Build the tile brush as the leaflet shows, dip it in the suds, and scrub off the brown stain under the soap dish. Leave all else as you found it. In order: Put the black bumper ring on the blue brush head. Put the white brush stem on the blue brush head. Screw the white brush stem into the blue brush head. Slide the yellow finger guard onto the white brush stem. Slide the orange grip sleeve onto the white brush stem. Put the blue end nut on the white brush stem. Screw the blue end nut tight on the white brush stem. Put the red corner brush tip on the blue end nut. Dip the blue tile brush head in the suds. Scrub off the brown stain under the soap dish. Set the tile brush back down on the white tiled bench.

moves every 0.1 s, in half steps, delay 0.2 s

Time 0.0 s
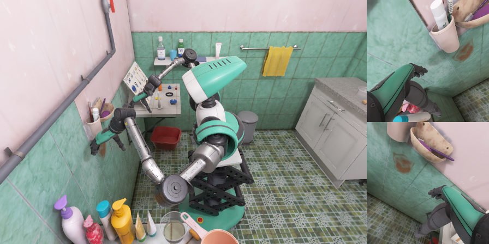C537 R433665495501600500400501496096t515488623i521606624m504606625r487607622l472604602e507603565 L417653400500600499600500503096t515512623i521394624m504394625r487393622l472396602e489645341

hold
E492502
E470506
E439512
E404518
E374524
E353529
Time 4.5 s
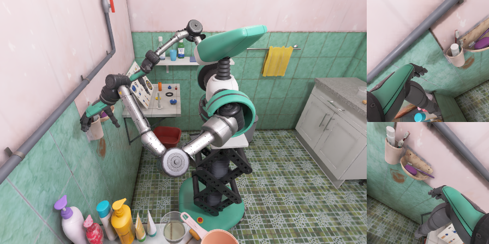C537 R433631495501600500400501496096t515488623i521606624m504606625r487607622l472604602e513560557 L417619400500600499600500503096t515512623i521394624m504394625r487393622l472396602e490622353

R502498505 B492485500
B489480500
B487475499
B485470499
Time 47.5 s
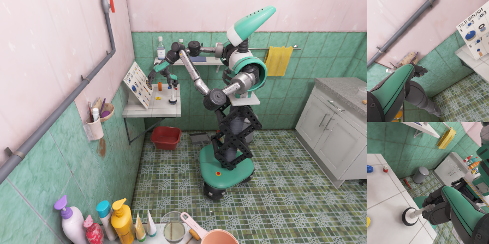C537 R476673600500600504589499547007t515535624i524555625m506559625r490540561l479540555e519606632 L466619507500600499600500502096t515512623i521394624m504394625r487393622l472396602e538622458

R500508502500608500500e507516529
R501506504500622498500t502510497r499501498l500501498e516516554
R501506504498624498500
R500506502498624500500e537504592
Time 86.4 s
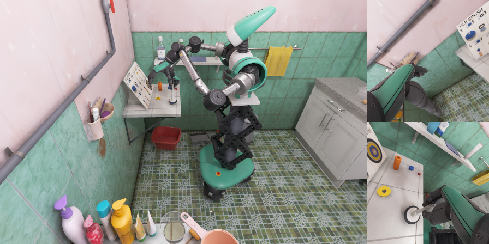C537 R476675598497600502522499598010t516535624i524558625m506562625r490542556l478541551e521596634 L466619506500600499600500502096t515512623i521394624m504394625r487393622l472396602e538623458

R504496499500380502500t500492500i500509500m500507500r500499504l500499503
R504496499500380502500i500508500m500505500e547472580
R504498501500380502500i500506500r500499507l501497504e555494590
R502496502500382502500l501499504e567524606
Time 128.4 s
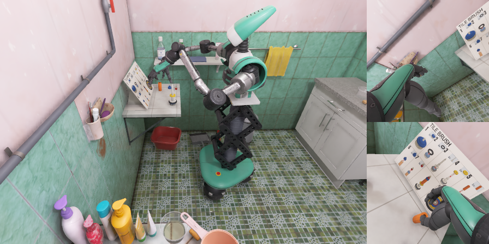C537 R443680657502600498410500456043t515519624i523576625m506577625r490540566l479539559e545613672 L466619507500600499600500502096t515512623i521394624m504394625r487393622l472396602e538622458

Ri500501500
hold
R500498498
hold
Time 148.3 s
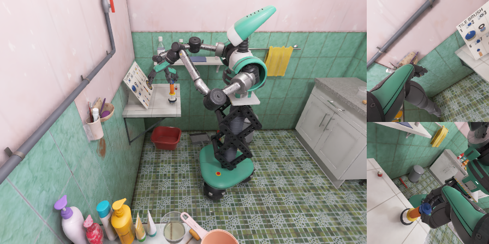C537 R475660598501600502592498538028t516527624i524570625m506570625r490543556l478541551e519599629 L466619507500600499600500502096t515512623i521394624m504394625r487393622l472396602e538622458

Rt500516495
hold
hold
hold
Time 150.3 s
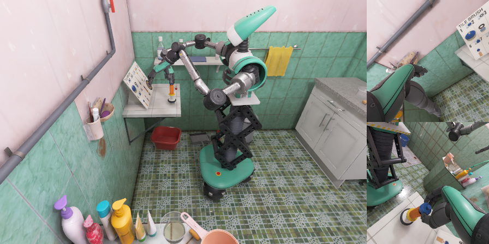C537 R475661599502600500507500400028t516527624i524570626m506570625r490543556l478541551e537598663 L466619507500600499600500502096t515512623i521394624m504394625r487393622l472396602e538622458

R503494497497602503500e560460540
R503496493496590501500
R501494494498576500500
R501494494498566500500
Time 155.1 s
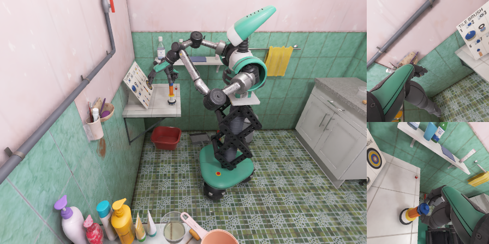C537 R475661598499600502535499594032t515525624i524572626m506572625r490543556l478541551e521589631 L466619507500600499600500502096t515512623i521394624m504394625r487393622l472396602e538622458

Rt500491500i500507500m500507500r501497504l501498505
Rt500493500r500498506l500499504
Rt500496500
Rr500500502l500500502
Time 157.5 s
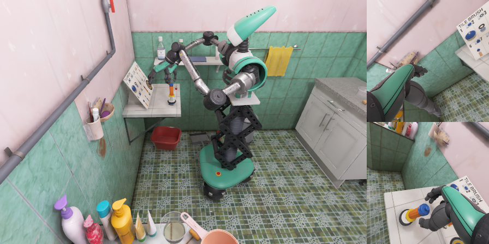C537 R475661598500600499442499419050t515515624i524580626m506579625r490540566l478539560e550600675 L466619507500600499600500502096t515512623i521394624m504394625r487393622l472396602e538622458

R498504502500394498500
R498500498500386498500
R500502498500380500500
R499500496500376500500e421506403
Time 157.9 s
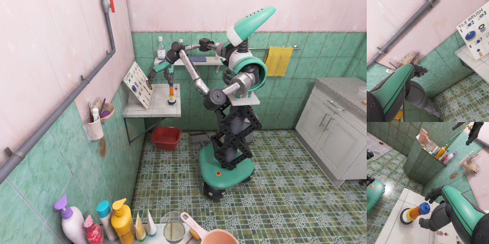C537 R475662599502600499509499400050t515515624i524580626m506579625r490540566l478539560e539609667 L466619507500600499600500502096t515512623i521394624m504394625r487393622l472396602e538622458

R499500496500376498500e424492390
R499500496502378500500
R501500496502378500500e449488395
R501500496502378502500e462480406
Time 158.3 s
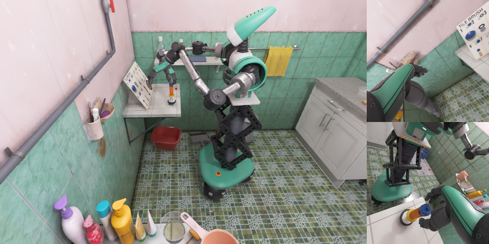C537 R475662598502600499581498442050t515515624i524580626m506579625r490540566l478539560e525610648 L466619507500600499600500502096t515512623i521394624m504394625r487393622l472396602e538622458

R501498496502376502500e473454416
R499496496504376501500e487440431
R500496498504398501500
R500496500504444501500e500474482
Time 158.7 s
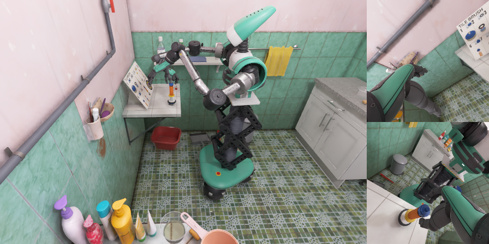C537 R475662598501600500597499523050t515515624i524580626m506579625r490540566l478539560e519602631 L466619507500600499600500502096t515512623i521394624m504394625r487393622l472396602e538622458

hold
hold
hold
hold
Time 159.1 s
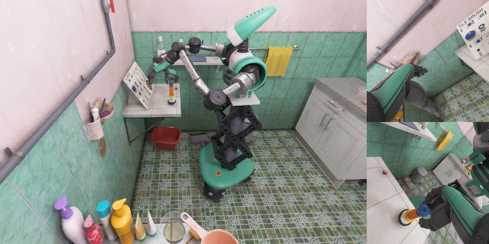C537 R475661598501600502589498546050t515515624i524580626m506579625r490540566l478539560e519599629 L466619507500600499600500502096t515512623i521394624m504394625r487393622l472396602e538622458

hold
Rt500505500i500494500m500495500
Rt500511500i500489500m500489500
Rt500505499i500497499m500498499
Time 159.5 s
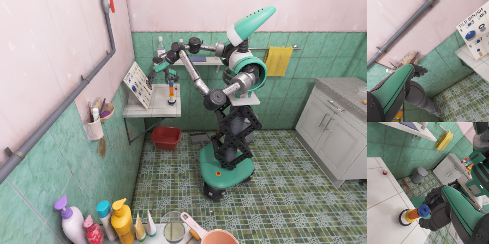C537 R475661598501600502589498546048t515515625i524579626m506578625r490540566l478539560e519599629 L466619507500600499600500502096t515512623i521394624m504394625r487393622l472396602e538622458

Rt501519496i499491498m500491497r500501498l501501498
Rt500502500i500496500m500496500r500500501l501500500
Rt499501501m500497501r500500501
Rt500501500i500499500m500500501r500500501
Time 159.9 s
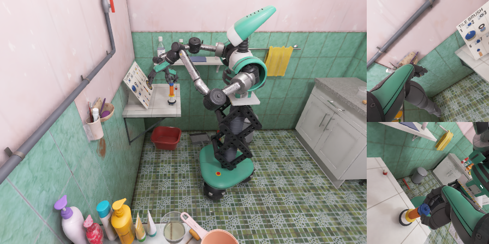C537 R475661598501600502589498546026t516527624i524569625m506568624r490540566l479539559e519599629 L466619507500600499600500502096t515512623i521394624m504394625r487393622l472396602e538622458

Rr500500499l500500499
Rt500507499i500497499m500497499r500500498
Rr500500497l500500498
Rl500501498
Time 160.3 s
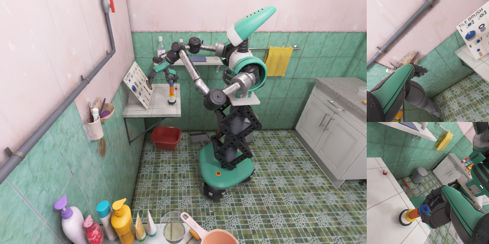C537 R475661598501600502589498546026t515528623i524568625m506569625r490540565l479539559e519599629 L466619507500600499600500502096t515512623i521394624m504394625r487393622l472396602e538622458

Rt500505499r500501498
Rt500506499m500497500l500501499
Rt500507498i499497499m500496499r500501498l500500498
R500506500t501508498i499496499r500500497l500500498
R500512500500504500500t501507499i499497500l501501498
R500512502500542500500t500505499i500499500m500497499r500500497l501501498
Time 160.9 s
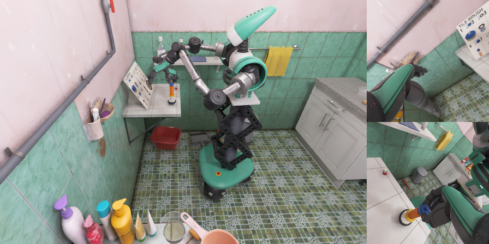C537 R475661598501600502589498546023t515529624i523566625m506568625r490541561l478540555e519599629 L466619507500600499600500502096t515512623i521394624m504394625r487393622l472396602e538622458

R501512504500588500500t500504499r500501498l500501498e501522522
R499512504500616498500t500503499i500501500m500499500e507522541
R499512506500622498500t501502500r500500501l500500501e517510564
R499510506500624498500t501504499e530508588
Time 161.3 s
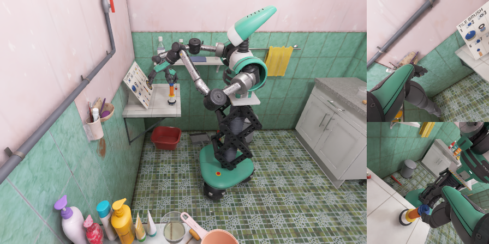C537 R474662598501600502599499489024t514528624i524566625m506567624r490542558l478541553e520602633 L466619506500600499600500502096t515512623i521394624m504394625r487393622l472396602e538622458

R501510506500624498500t502507499i500499500m500498500e544500603
R501508506498624498500e558494610
R501508506498624500500i500498500e570490611
R501508504498624500500e579492605
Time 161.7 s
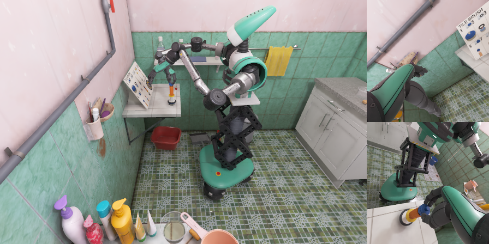C537 R475662598502600501565499424024t514528624i524566625m506568624r490541560l478541554e527601651 L466619506500600500600500502096t515512623i521394624m504394625r487393622l472396602e538622458

R503508503498624498500l500500499e580488591
R503508503498616498500t502506499r499501499e575480569
R502506502498606500500e562468547
R502508500498594500500t502504500r500501499
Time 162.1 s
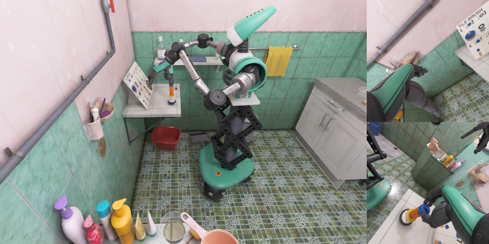C537 R475662598501600499487499401024t515529624i524567625m506568625r490541560l478541554e542597669 L466618507500600500600500502096t515512623i521394624m504394625r487393622l472396602e538622458

R502506498498580500500t502502500i500499500m500498500
R502506498498570498500t502501500r500500501l501499501e518452498
R502506498500568498500t501501500m500499500r500499502e511456493
R504508499500568498500r500499503l501499502e503486497
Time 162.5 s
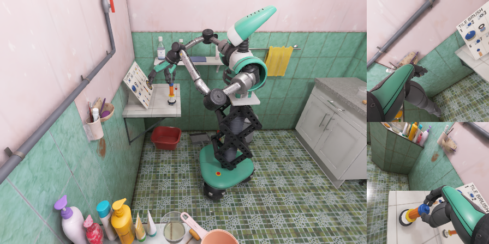C537 R475662598500600498430498428024t515528624i524567625m506568625r490542559l479540554e549590673 L466619507500600499600500502096t515512623i521394624m504394625r487393622l472396602e538622458

R504508499500570500500t501500500i499500500l500500502e496512501
R500506502500572500500t501500500r500499502l500500502e488530501
R500506502500582500500r500499502l500500502e476540495
R500508500500600498500m500500501
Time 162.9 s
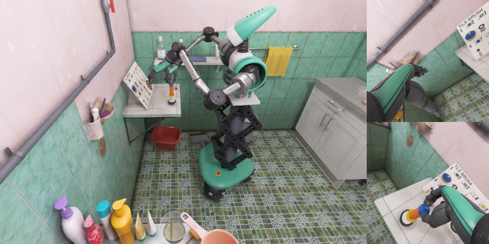C537 R475662598499600498405499469025t515527624i523567625m506568625r490541562l479540556e549589673 L466619507500600499600500502096t515512623i521394624m504394625r487393622l472396602e538622458

R500508498500616498500
R499508496500622498500i501500500r500500501e419484416
R501508496502624498500l500500501e419488404
R502508498502624498500e426494398
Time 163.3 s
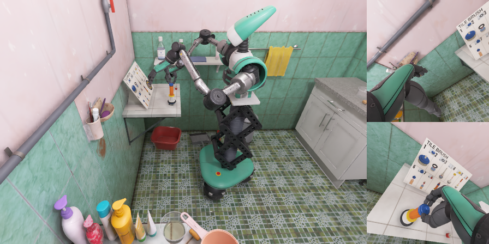C537 R475662598498600498407499536025t515527624i523567625m506568625r490540564l479540557e538591663 L466619507500600499600500502096t515512623i521394624m504394625r487393622l472396602e538622458

R502510498502624498500e436502400
R500508498502624498500e448510407
R502510500501624496500m500499500e458514413
R502510500499622496500e469502417
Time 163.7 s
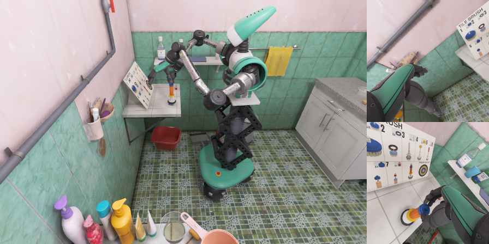C537 R475662598497600501477498597026t516527624i524567625m506569625r490540564l478540558e526590644 L466619507500600499600500502096t515512623i521394624m504394625r487393622l472396602e538622458

R502508498499604496500t500501500e480492429
R500508498502562498500t500503499m500498499e489494453
Rt500505499i499497499m500497499r500500499l501500499
Rt501507499m500496499r500501498l501500498
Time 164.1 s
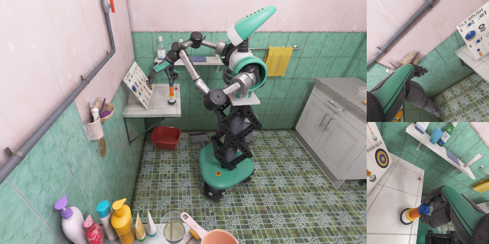C537 R475663598499600502533498594028t515526624i525569626m506569626r490540564l478540558e521590631 L466619506500600499600500502096t515512623i521394624m504394625r487393622l472396602e538622458

Rt501509499i499495499r500500497
Rt501507499i499496500r500500498l500500498
R502508500t500503500i500498500m500498500r500499500l499500500
R502512500500498500500t500499500i500500499m500500499r500500502l500500501
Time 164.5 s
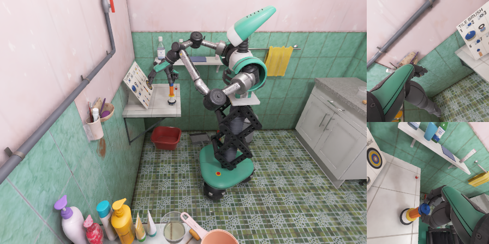C537 R475663598499600502534498594028t515527624i524569626m506570626r490540562l479540556e521590630 L466619507500600499600500502096t515512623i521394624m504394625r487393622l472396602e538622458

R500512500500462500500t500498500i500501500m500501500
R500510500498416500500t500498500i500502500m500502500
R500500500498388500500t500498499i500502500m500503500e529462555
R502496502500380502500t500496500i500504500m500505500
R502494502501378504500t500491500i499508500m500508500r500500501l500500501
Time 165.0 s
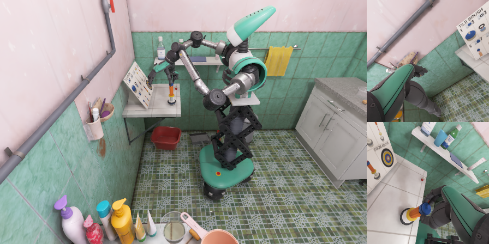C537 R475665598499600501498499600033t515523625i525571626m506571625r490540564l479540557e524586637 L466619506500600500600500502096t515512623i521394624m504394625r487393622l472396602e538622458

R502498502500378502500m500506500r500500502l500500502
R500498502500380502500
R499498504500380502500i500501500e569538614
R499498506500380502500l500499501
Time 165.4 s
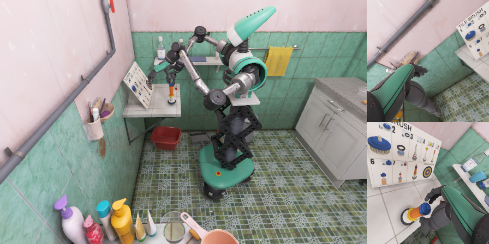C537 R475664598499600500417499556049t515515624i524579626m506579625r490540565l479540559e534584654 L466619507500600500600500502096t515512623i521394624m504394625r487393622l472396602e538622458

R500500508500384502500
R499498504498396502500
R498498502498412500500
R497500503498422500500
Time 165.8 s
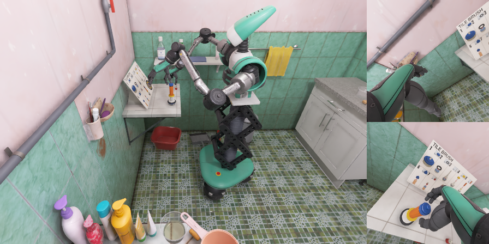C537 R476664598499600500402499478050t515514624i524579626m506579625r490540566l478539560e547591671 L466619507500600499600500502096t515512623i521394624m504394625r487393622l472396602e538622458

R497500503498426500500
R495500505498426500500e505540513
R495498507498428500500e495558507 Le500500500
R497502507500424498500e485568499
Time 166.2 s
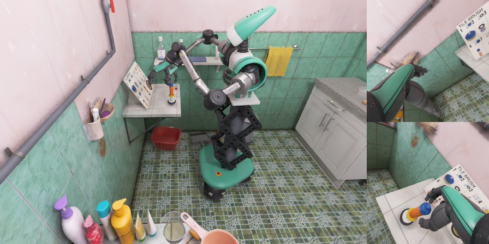C537 R475664598500600499423499436050t515514624i524579626m506579625r490540566l478539560e550596675 L466619507500600499600500502096t515512623i521394624m504394625r487393622l472396602e538622458

R499502504500412498500e472564486
R500502502500400498500
R498500500500388500500
R500502498500382500500
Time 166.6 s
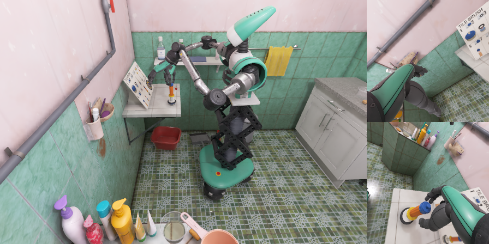C537 R475664598501600499470499404050t515514624i524579626m506579625r490540566l478539560e544608672 L466619507500600499600500502096t515512623i521394624m504394625r487393622l472396602e538622458

R501500496500378498500e420512409
R501500496500376498500
R500500498500376500500e430490391
R500502498502378500500
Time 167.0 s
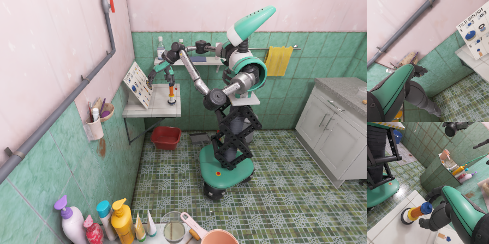C537 R475664598502600499559498419050t515514624i524579626m506579625r490540566l478539560e529611655 L466619507500600499600500502096t515512623i521394624m504394625r487393622l472396602e538622458

R500498498502378502500e454484396
R502498498504378501500e470480412
R502496498503376503500e478456429
R502498498505382503500e489448449
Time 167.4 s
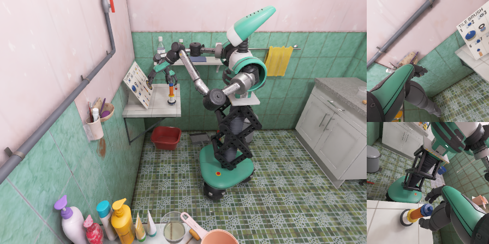C537 R474665598502600499598498481050t515514624i524579626m506579625r490540566l478539560e520608636 L466619507500600499600500502096t515512623i521394624m504394625r487393622l472396602e538622458

R500496500504420501500
hold
R499498504502492500500
hold
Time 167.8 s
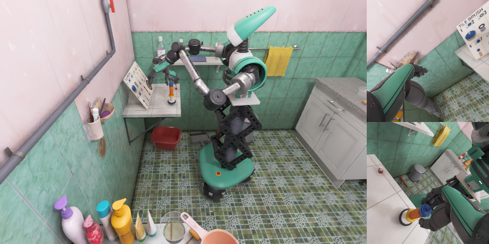C537 R475664598501600501589498546050t515514624i524579626m506579625r490540566l478539560e519602630 L466619506500600499600500502096t515512623i521394624m504394625r487393622l472396602e538622458

R498500500
hold
hold
hold
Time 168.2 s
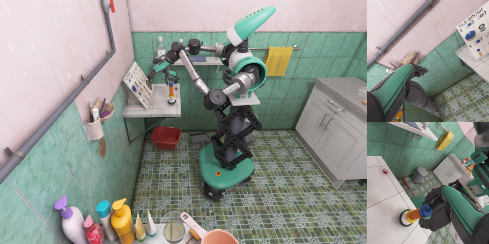C537 R475664598501600502588498547050t515514624i524579626m506579625r490540566l478539560e519602629 L466619507500600499600500502096t515512623i521394624m504394625r487393622l472396602e538622458

hold
Rt500505500i500495500m500495500
R502498498t500511500i500489500m500489500
Rt500506499i500497499m500497499
Rt501520496i499491498m500491497r500500498l501501498
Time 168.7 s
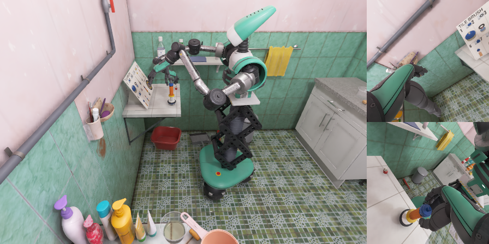C537 R474664598501600502588498547045t515517625i524577626m506577625r490540566l478539560e519602629 L466619507500600499600500502096t515512623i521394624m504394625r487393622l472396602e538622458

R500500500t503534488i498483495m499484494r500500497l501500497
Rt504542481i497477493m499479492l501500497
Rt504539482m499480492r500500497l500500497
Rm500480493r500500497
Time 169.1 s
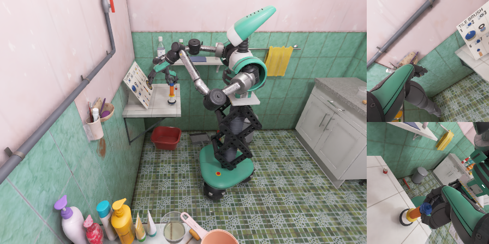C537 R475664598501600502588498547028t515527623i524570625m506570624r490540563l479539557e519602629 L466619507500600499600500502096t515512623i521394624m504394625r487393622l472396602e538622458

Rt504537484i498479494m500481493l501501498
Rt503533486i499481495m500483494r500500497l501501498
Rt503527490i499486497m499486496l500501498
Rt502520494i499490498m499490497r499501497l500500498
